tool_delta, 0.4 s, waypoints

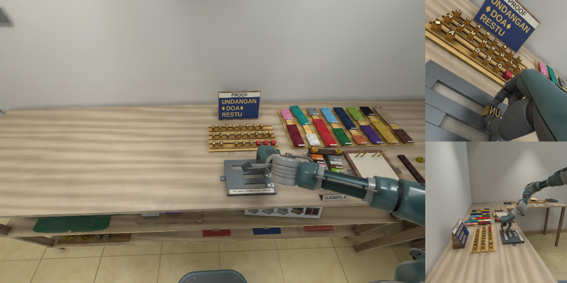R 180 614 374, -2 99 12, 2 -12 99, 6, tips 15 32 124, 16 60 125, 6 45 63, -10 43 56, -22 42 51. Base. Camera 651, 0 78 62, 100 0 0

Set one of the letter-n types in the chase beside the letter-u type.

R499504504516499500494t501510497i501490497r500499500l500500500 B500500500
